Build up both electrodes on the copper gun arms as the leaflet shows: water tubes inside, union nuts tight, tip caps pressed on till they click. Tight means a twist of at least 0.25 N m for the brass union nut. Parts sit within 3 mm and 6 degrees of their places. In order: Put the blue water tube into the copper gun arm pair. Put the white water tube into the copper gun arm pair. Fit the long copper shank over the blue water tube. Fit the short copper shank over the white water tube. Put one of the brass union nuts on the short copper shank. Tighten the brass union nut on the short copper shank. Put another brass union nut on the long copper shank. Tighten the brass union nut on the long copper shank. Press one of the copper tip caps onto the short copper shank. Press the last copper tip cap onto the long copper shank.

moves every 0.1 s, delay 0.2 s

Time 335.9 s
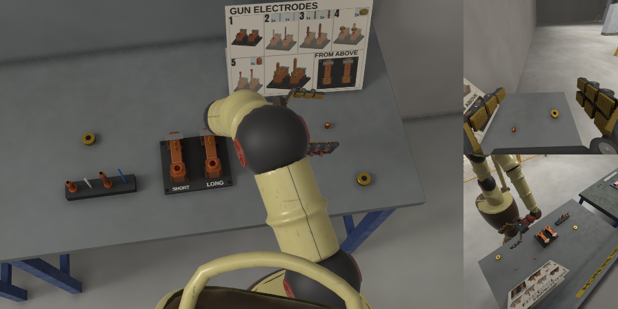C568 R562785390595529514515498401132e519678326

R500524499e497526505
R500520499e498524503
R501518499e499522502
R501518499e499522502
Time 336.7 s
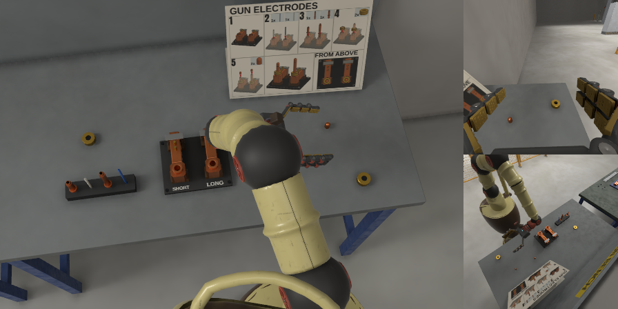C568 R562803390595529514515498401132e519696327

R501514499e500519500
R501508499e500515499
hold
hold
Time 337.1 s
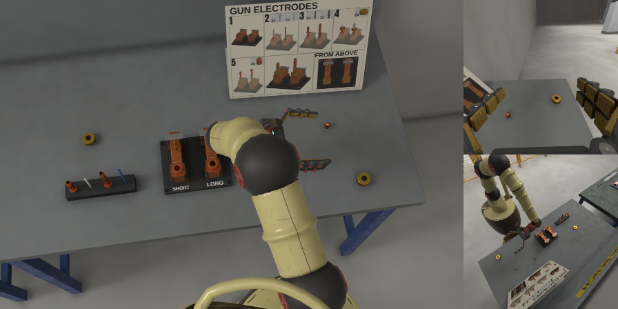C568 R562811391595529514515498401132e519704327

hold
hold
hold
R491499497500496501460
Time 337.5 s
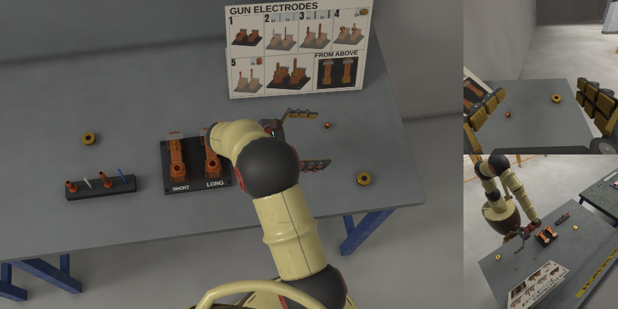C568 R562811390595529514515498401132e520705326

R480498495500492502460
R466496491500487503460
R457495489499483504500
R452496489498481505460
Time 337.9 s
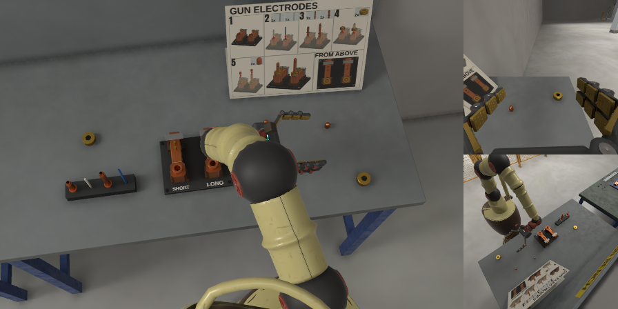C568 R557811390593530521522499403131e518704323

R452496490498481505460
R453496491498481505460
R453497491498481505460
R452497491497481504460
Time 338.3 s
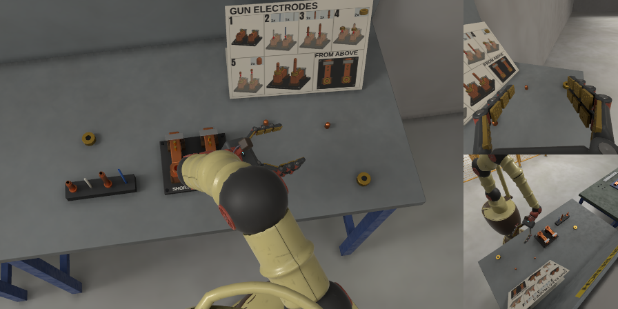C568 R536810385582536544548499412099e514698310

R452497491497481504460
R452496491497481504460
R452497491496481504463
R452497491496481504500
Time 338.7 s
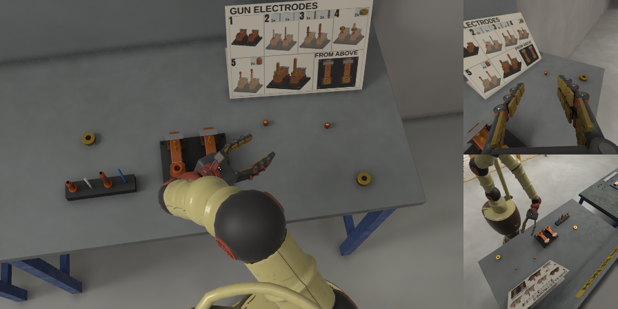C568 R516809380565542564570499429062e512693298

R452497491496481504500
R451497490496481503500
R451497490495481503500
R451498491495480503500
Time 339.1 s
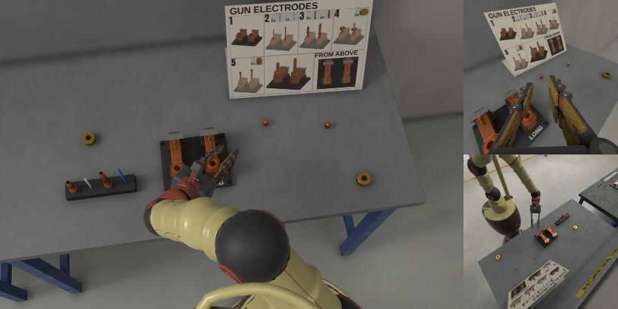C568 R495808376544548576587499451030e513690289

R451498491495480503500
R451498491495480502500
R451498491495480502500
R451499491495480502500
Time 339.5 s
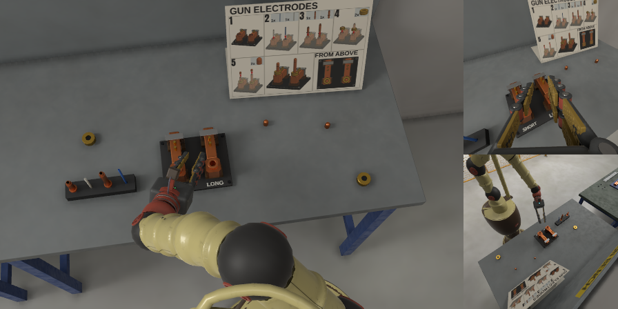C568 R477808372524553581596499473030e514687284

R451499491495480501500
R451500491495480501500
R450501491495480501500
R451503492495480500500
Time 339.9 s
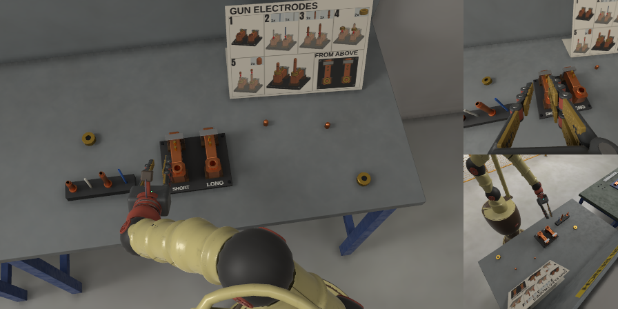C568 R454808367498560580600499504030e515686282

R454506495496481500500
R466510499497485500500
R480512502498490501500
R492508503498495501500
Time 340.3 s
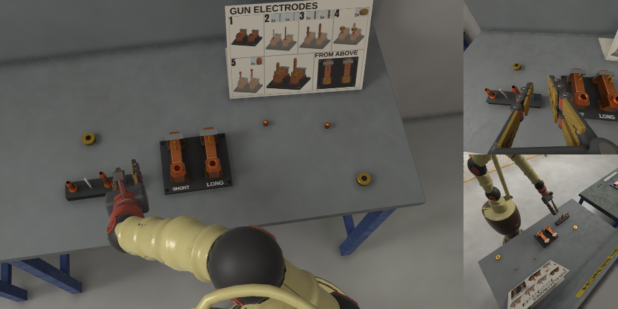C568 R434811364478564573595499530030e511687282

R499501502499498501500
R501498500
hold
hold
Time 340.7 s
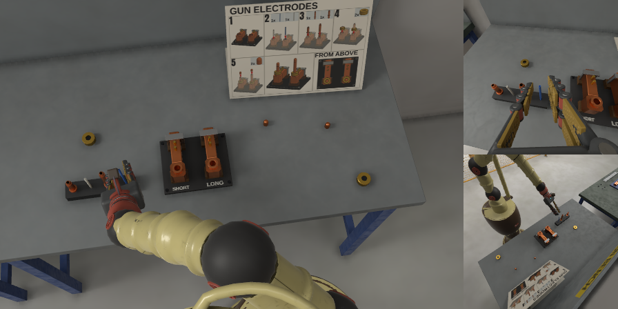C568 R430814365473566570593500536030e509689285

hold
R502498500
R503497500
hold
R502497500
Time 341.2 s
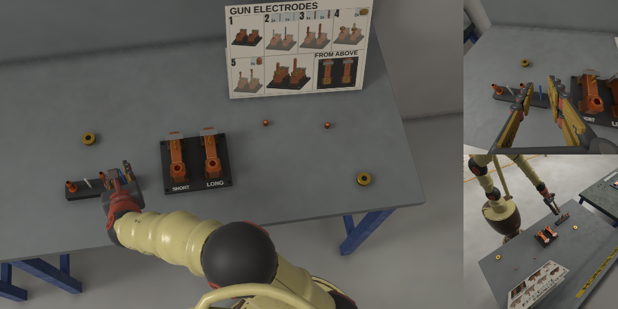C568 R430814365473566570593500536030e509689285

hold
hold
R499507503
R497515506
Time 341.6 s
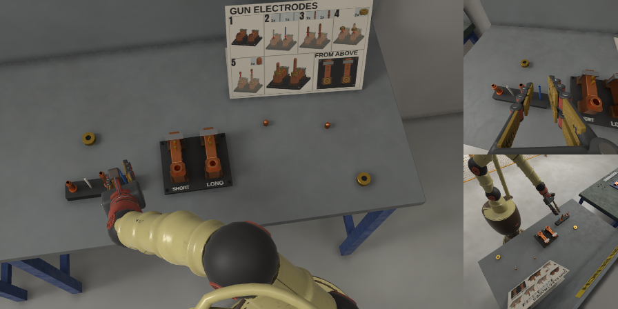C568 R430814365473566570593500536030e509689285

R497522508
R496523509
R497522508
R498518507
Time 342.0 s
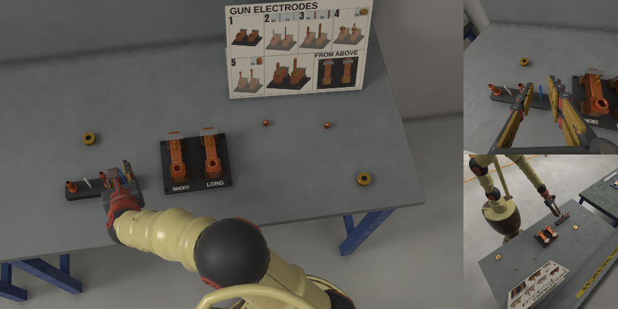C568 R429818367473566570593500536030e505693287

R499513506
R501510504
R501505502
hold
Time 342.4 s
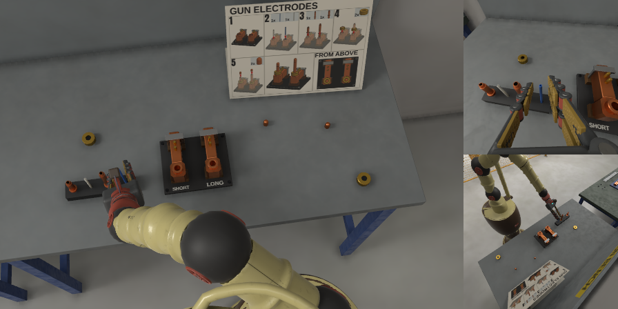C568 R427828371473566570593500536030e500699291

hold
hold
hold
hold
R501497499
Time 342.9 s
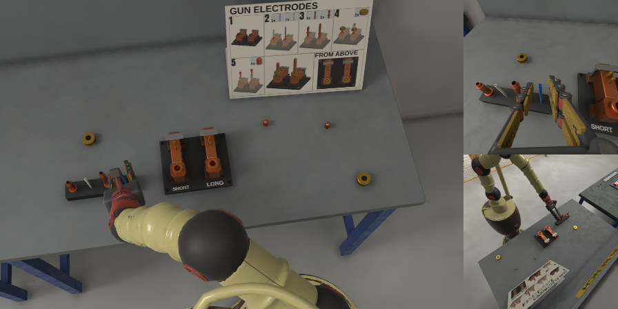C568 R427830372473566570593500536030e499700292

hold
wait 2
R502499500500500500470
hold
hold
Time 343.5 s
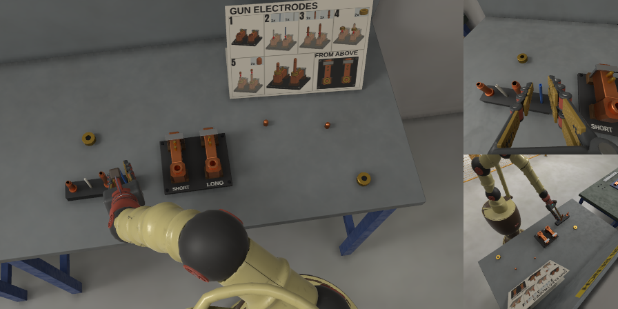C568 R426830371473566570593500536030e499700292

hold
hold
hold
hold
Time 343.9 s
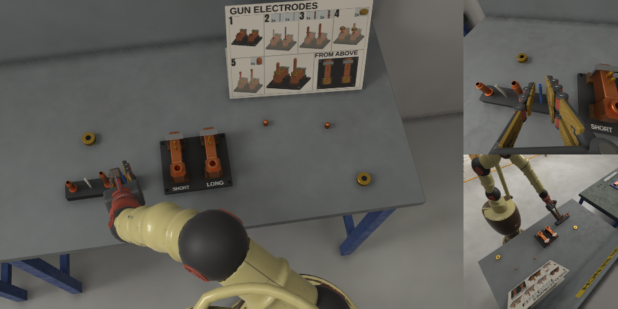C568 R427830372473566570593500536018e499700292

hold
hold
hold
hold
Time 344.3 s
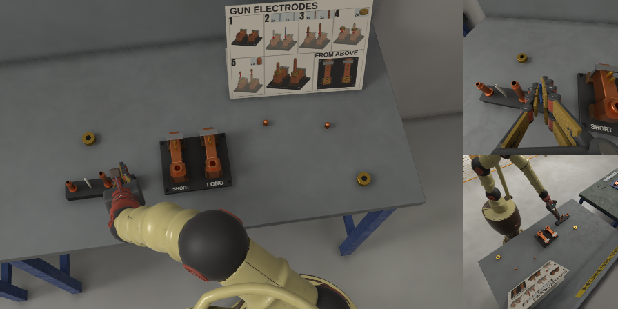C568 R427830372473566570593500536004e499700292

hold
R501488499
R501477499
R503467500
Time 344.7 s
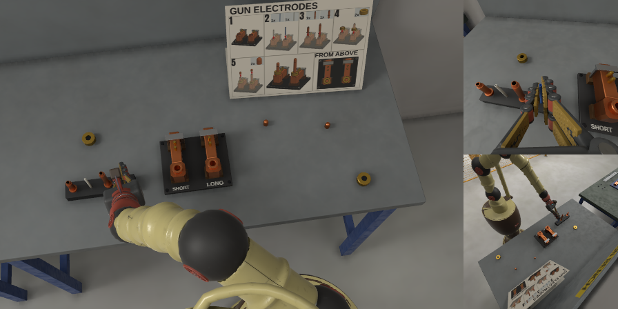C568 R427830372473566570593500536004e499700292

R506463500
R518460502
R532461504500501500500
R543467506500502500500
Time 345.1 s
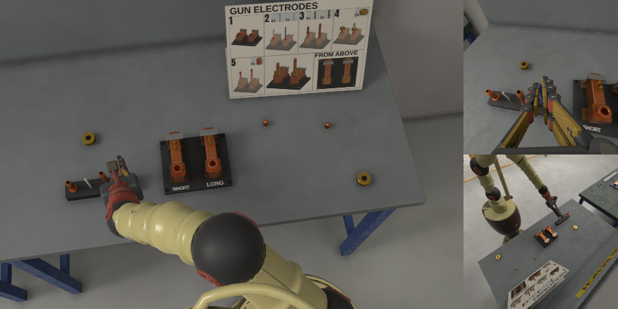C568 R428816372473566570593500536004e505693289

R549473507
R551479508500502499500
R553484508500502499500
R554488508
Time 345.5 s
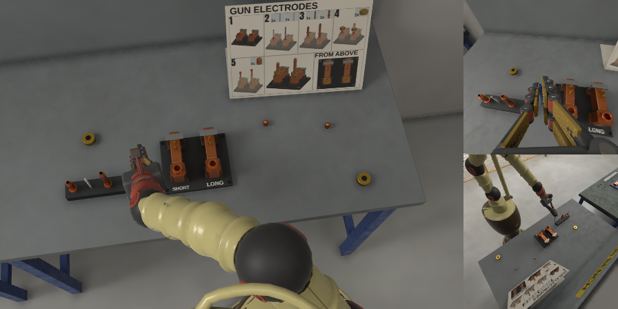C568 R446804374473566570594501535004e521684283

R555490508500502500500
R555493507500503500500
R555497507
R554504507500502499500
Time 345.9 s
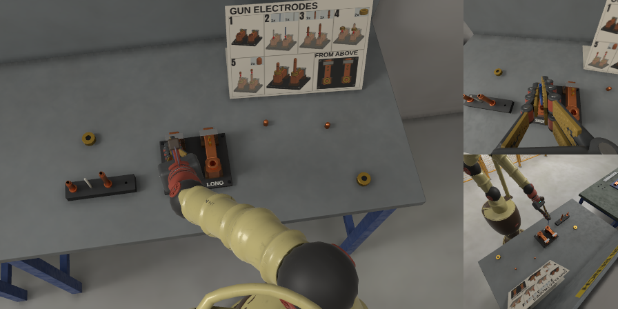C568 R468799378475566571594501533004e535681276

R549511507
R533517504
R516519501
R504513500
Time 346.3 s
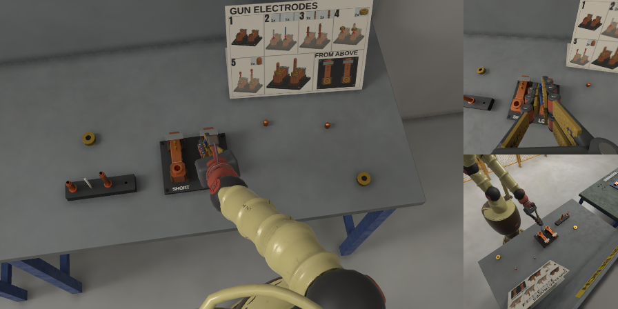C568 R488802381476566571595500531004e544685268

R501505500500501500500
hold
hold
hold
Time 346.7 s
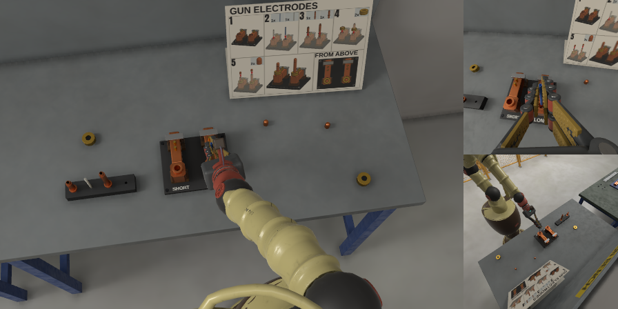C568 R490807382477566571595500531004e544690267

R501498499
R500499499
R499500499500500499500
R500502500500500498500
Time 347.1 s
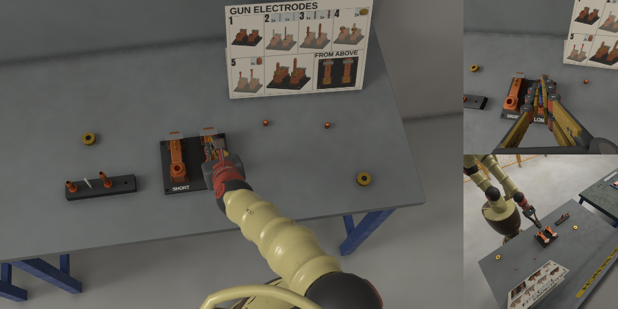C568 R490807382477566572595500530004e545690267

R501503500
R501504500
R501504499
R502504499
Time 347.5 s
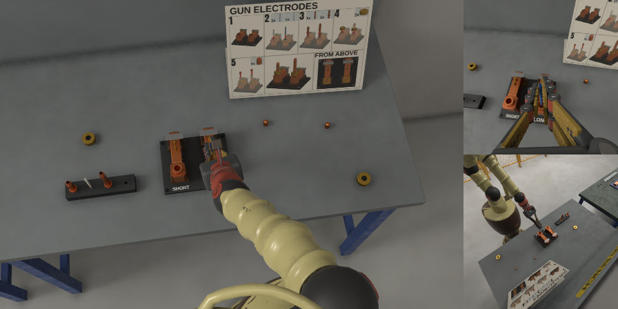C568 R489809382479567571595498530004e543689269

R502504499
R501504499
R501505499
R501505500
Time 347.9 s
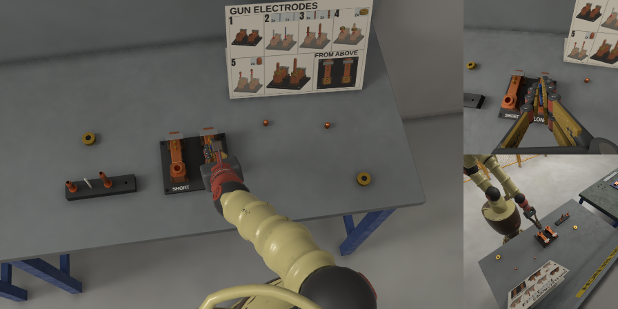C568 R489811382478566572595498530004e543691270

R502505500
R502504499
R502504499
R501504499
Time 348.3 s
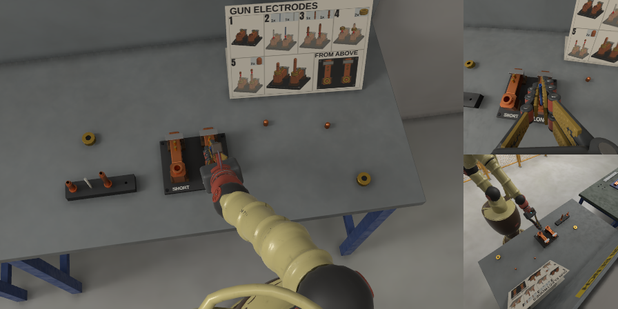C568 R489814382478567571595498530004e543693270

R501504499
R501504499
R502504500
R502505499
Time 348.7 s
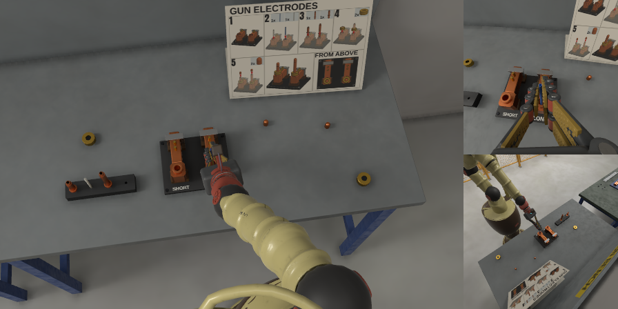C568 R489816382478566572595498530004e542695271

R502505499
R502504499
R501504500
R501504500
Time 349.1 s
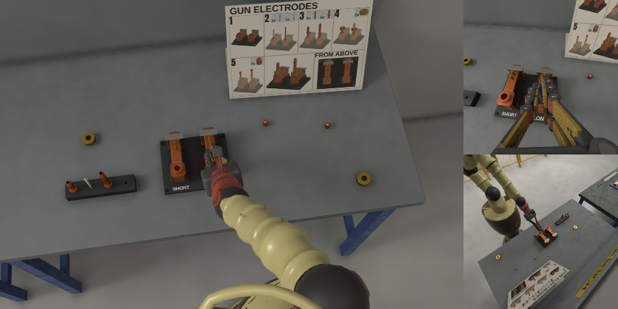C568 R489819382478566572595498530004e542697271

R502505499
R502505499
R502504499
R501503499
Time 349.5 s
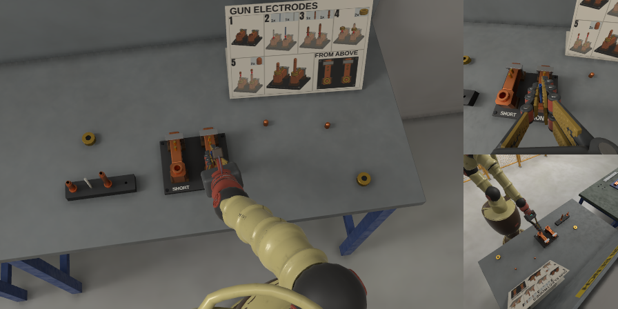C568 R489821382478567571595499530004e542698272

hold
hold
R501499500
hold
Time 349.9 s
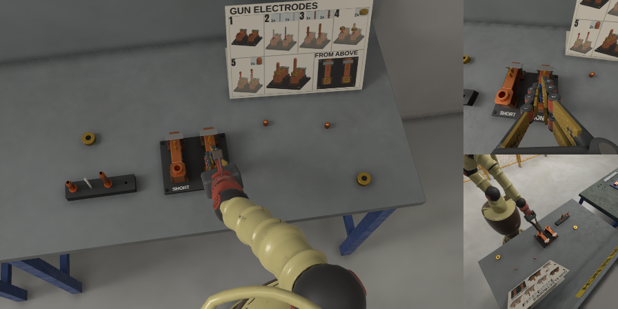C568 R489822382478566572595498530004e541699272

hold
hold
hold
hold
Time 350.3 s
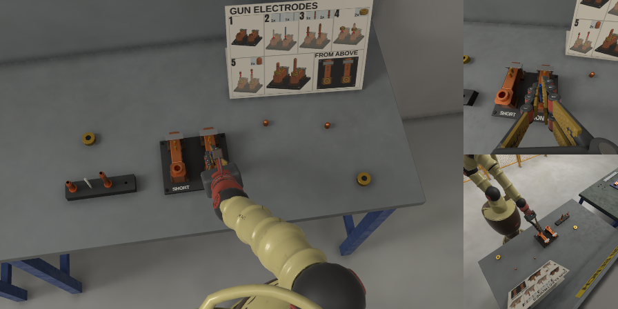C568 R489822382478566572595498530004e541699272

hold
hold
R501498499500500500520
hold
hold
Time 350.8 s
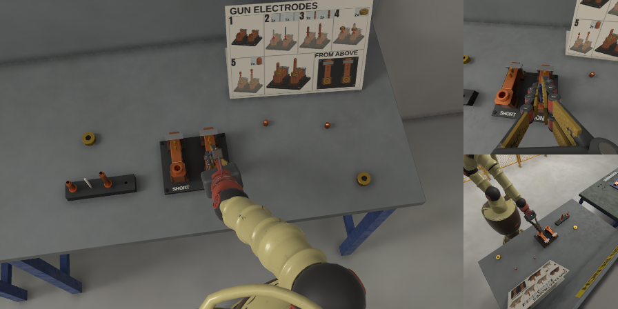C568 R489822382478566572595498530004e541699272

hold
R502498500
hold
hold
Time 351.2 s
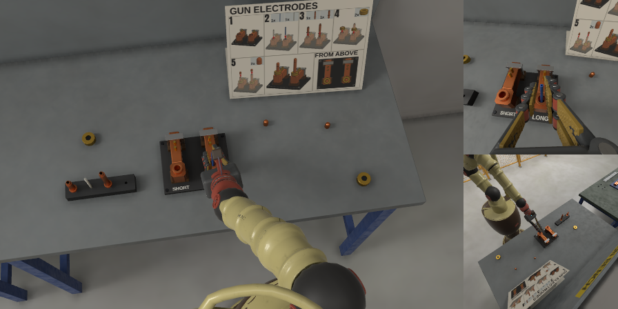C568 R489822382479567571595498530020e541699272

hold
hold
hold
R502491496500500501504
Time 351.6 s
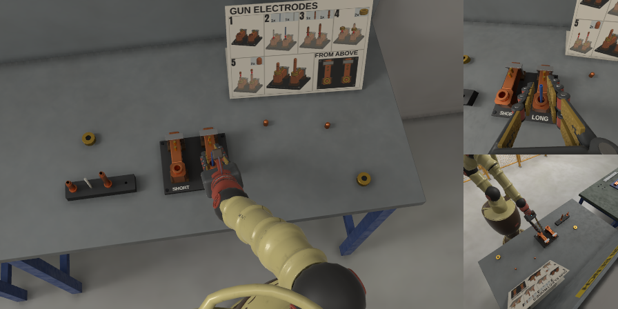C568 R489822382479567571595498530026e541699272

R503482492
R503471489
R498466487
R482466487
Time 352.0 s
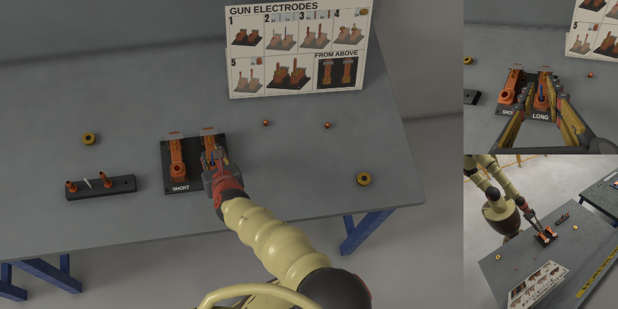C568 R490817380478566571595499530026e543697270

R465472487500499500500
R452481488
R447488488500499500500
R446493487500498500500
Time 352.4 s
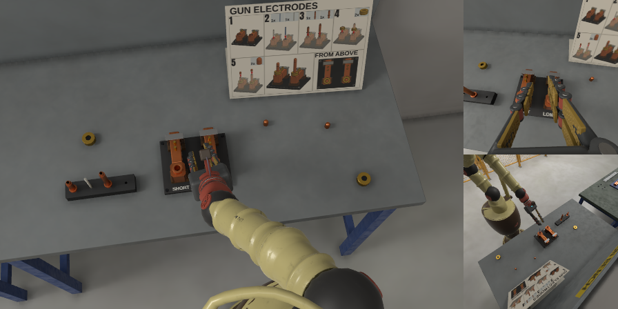C568 R483805375478566572595499531030e543685268

R446496487501498501500
R446499488
R447501489501498501500
R447504491
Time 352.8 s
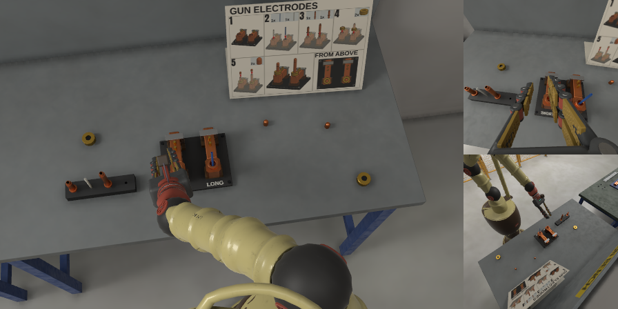C568 R457803369477566572595498532030e533682275

R447506491500498501500
R447510491
R449513492500498502500
R450516493501498502500
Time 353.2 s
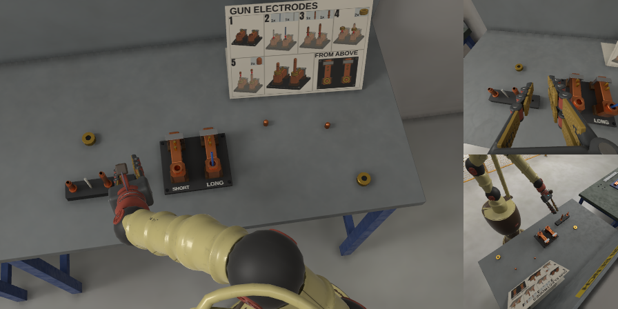C568 R434805365476565572594498533030e518685281

R452520494
R457527497501498501500
R464533499
R477532502500498501500
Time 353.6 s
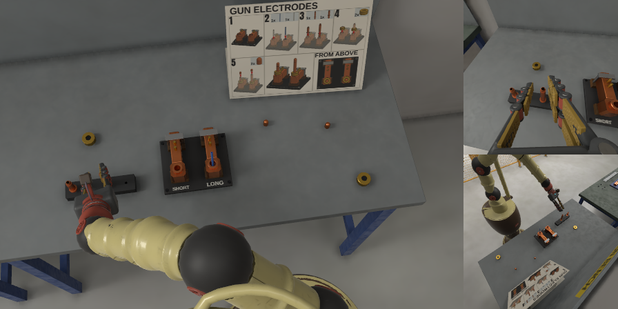C568 R413813362474565572594499535030e500692284

R489525503
R499512503
hold
hold
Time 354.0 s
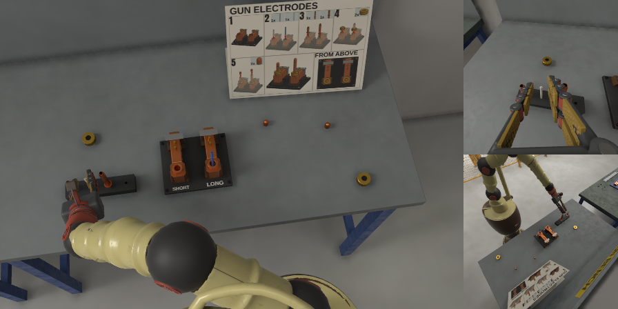C568 R403825362473564572593499536030e487702288

hold
hold
hold
R501499500
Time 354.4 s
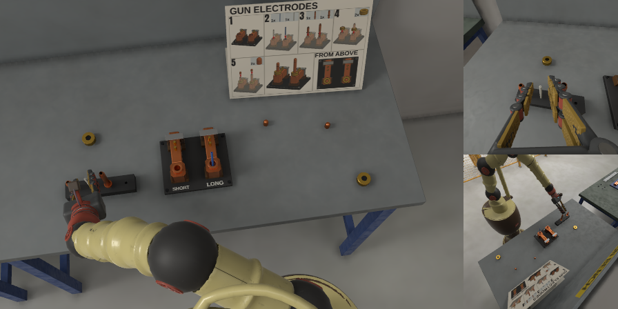C568 R404826363472564571593500536030e487703288

hold
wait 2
R500506503
R499513506
R499518508
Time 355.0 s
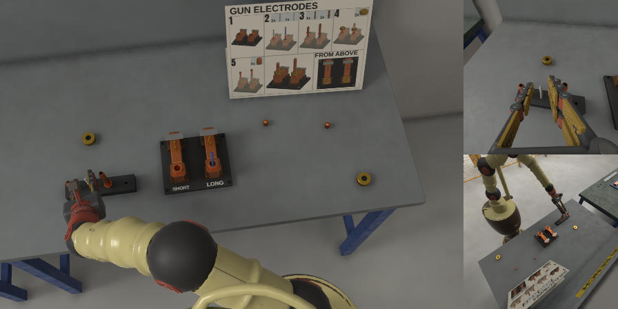C568 R404827363472564571593500536030e487703288

R498517508
R499514506
R500509504
hold
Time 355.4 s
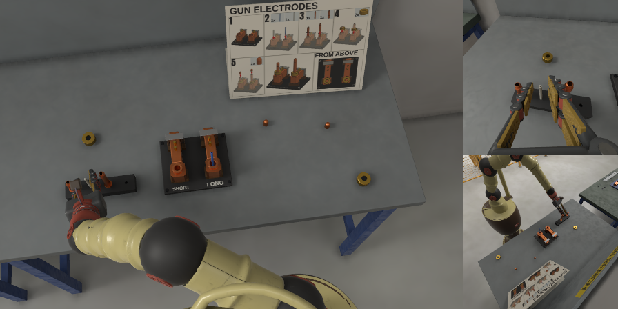C568 R402835366473564571593499536030e483708291

hold
R501497500
hold
R501499500500500501470
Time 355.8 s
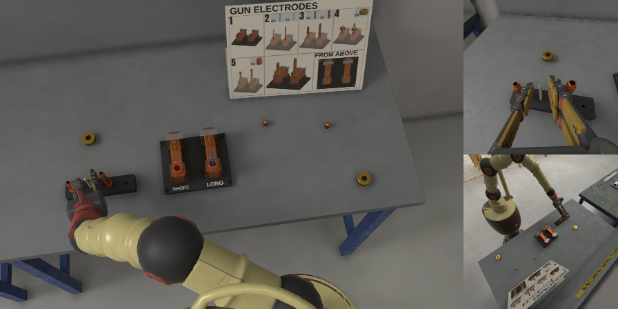C568 R402837367472564571593500536030e482710292

hold
hold
hold
hold
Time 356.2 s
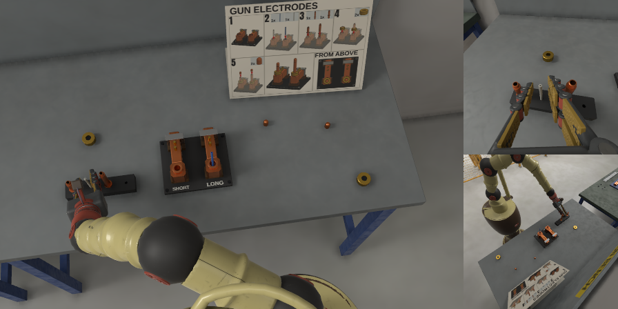C568 R402837367472564571593500536030e482710292

hold
hold
hold
hold
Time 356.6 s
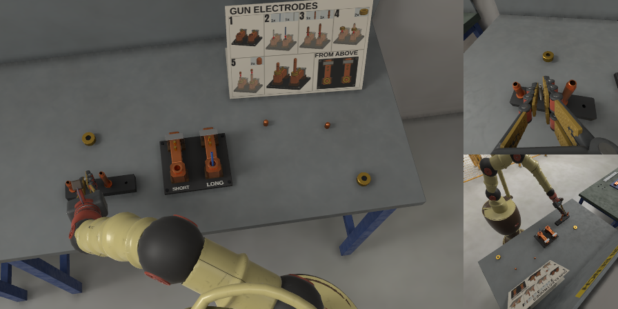C568 R402837367472564571593500536009e482710292

hold
hold
hold
hold
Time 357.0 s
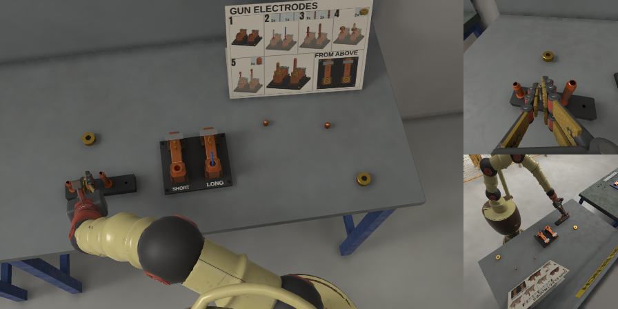C568 R402837367472564571593500536004e482710292

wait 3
R502497499
hold
R502497499
hold
hold
